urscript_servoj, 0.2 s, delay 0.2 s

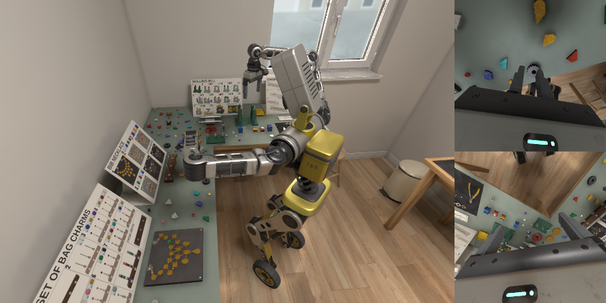R joints 146 23 -114 85 -40 98 -126, 390 -100 415, 0 0 -100, 0 100 0, 110. L joints 105 59 -114 102 95 -78 53, 440 301 103, -1 0 -100, 22 -97 0, 24. Torso joints 384. Base. Camera -230 793 877, 52 -58 -63, -75 -66 -1
servoj([2.5532, 0.4015, -1.9912, 1.4761, -0.7025, 1.7116, -2.1991]) # right
rq_move(0) # right
servoj([1.8289, 1.0314, -1.9914, 1.7754, 1.6667, -1.3584, 0.9313]) # left
rq_move(199) # left
set_torso([0.384])
set_base([0.000, 0.000, 0.0000])

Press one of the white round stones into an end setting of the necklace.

servoj([2.5556, 0.4062, -1.9905, 1.4798, -0.7020, 1.7139, -2.1988]) # right
servoj([1.8286, 1.0278, -1.9906, 1.7751, 1.6669, -1.3590, 0.9347]) # left
set_base([0.060, -0.005, -0.2053])
